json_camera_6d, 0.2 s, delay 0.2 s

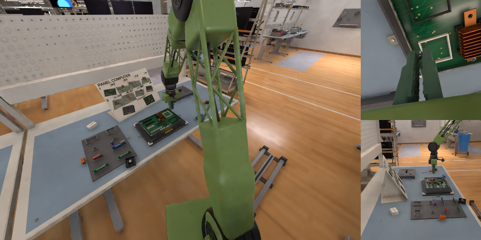R -64 -76 877, 0 75 67, -81 40 -44, 8. Base. Camera 618, 0 -75 -66
{"arm": {"position": [-0.064, -0.076, 0.877], "rotation": [0.593, 0.537, -0.600, -0.806, 0.395, -0.441], "gripper": 0.008}, "base": [0.000, 0.000, 0.000]}

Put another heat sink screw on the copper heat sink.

{"arm": {"position": [-0.118, -0.022, 0.835], "rotation": [0.638, 0.512, -0.575, -0.770, 0.423, -0.477], "gripper": 0.000}, "base": [0.000, 0.000, 0.000]}
